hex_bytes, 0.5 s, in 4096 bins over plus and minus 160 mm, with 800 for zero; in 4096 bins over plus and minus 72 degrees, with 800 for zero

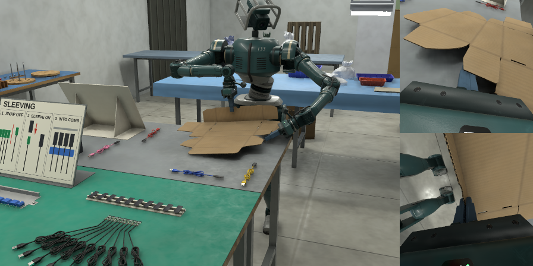R 163 539 2089, 11 99 -4, -35 0 -94, 3. L 307 607 1794, -87 49 2, 6 6 100, 0. Base. Camera 1436, -1 31 95, 100 2 0

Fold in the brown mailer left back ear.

80281881C7FA7F17FDFFFA717B77637E17E6804FFF800800800
